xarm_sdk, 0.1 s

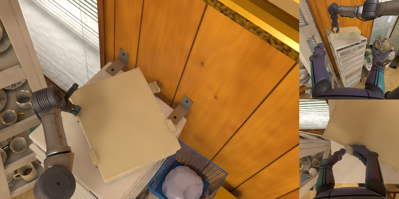R 525 -282 86, 31 -28 -91, -66 -75 0, 12, tips 0 -12 96, 8 11 97, -8 11 97. L 284 70 161, 28 -96 -7, -95 -27 -14, 83, tips 0 50 96, 8 -49 97, -8 -49 97. Camera 58 -375 1032, 45 -14 -88, -11 -99 10
right.set_servo_cartesian([525.5, -282.2, 86.0, 179.9, -24.9, -41.4])
right.set_gripper_position(122)
right.move_thumb(0.0, -11.9, 95.8)
right.move_index(7.6, 11.3, 96.7)
right.move_middle(-7.6, 11.3, 96.5)
left.set_servo_cartesian([284.0, 70.5, 160.9, -117.2, -81.2, -136.5])
left.set_gripper_position(850)
left.move_thumb(0.0, 50.0, 96.0)
left.move_index(7.6, -49.4, 96.7)
left.move_middle(-7.6, -49.4, 96.7)

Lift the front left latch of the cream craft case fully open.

right.set_servo_cartesian([524.9, -283.0, 80.8, 179.9, -24.9, -41.4])
right.move_thumb(0.0, -12.5, 95.8)
right.move_index(7.6, 12.0, 96.7)
right.move_middle(-7.6, 12.0, 96.7)
left.set_servo_cartesian([284.0, 70.5, 160.9, -117.1, -81.2, -136.6])
